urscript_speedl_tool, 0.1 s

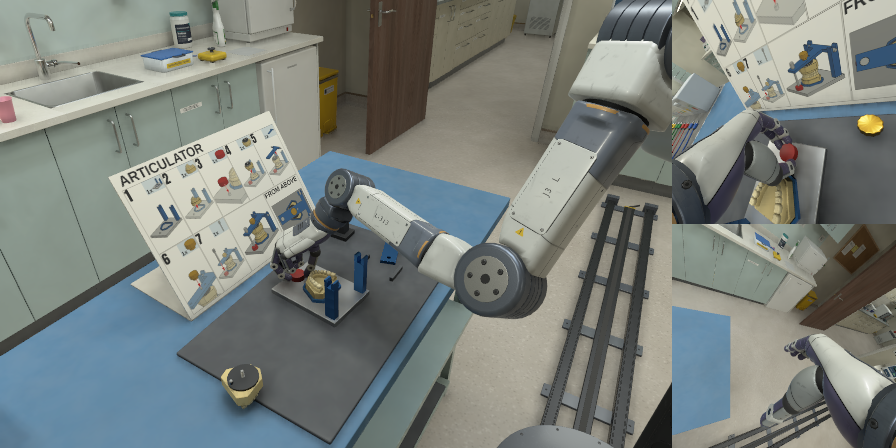R 387 93 1134, 0 100 0, -38 0 92, 96, tips 15 -12 123, 21 106 124, 4 106 125, -13 107 122, -28 104 102. L -80 595 745, 0 100 1, 100 0 5, 22, tips 15 -29 124, 24 -66 125, 6 -66 125, -10 -42 56, -22 -42 50. Base. Camera 630, 0 54 84, 100 0 0

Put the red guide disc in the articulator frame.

speedl(in_tool([0.000, 0.000, 0.000, 0.00, 0.00, 0.00]), a=5) # right
rq_move(0) # right
set_thumb([0.000, 0.000, 0.000]) # right
set_index([0.000, 0.000, 0.000]) # right
set_middle([0.000, 0.000, 0.000]) # right
set_ring([0.000, 0.000, 0.000]) # right
set_little([0.000, 0.000, 0.000]) # right
speedl(in_tool([0.000, 0.000, 0.000, 0.00, 0.00, 0.00]), a=5) # left
rq_move(193) # left
set_thumb([0.000, 0.032, 0.001]) # left
set_index([-0.010, -0.021, 0.001]) # left
set_middle([0.000, -0.031, 0.000]) # left
set_ring([0.000, 0.000, 0.000]) # left
set_little([0.000, 0.000, 0.000]) # left
set_base([0.000, 0.000, 0.00])
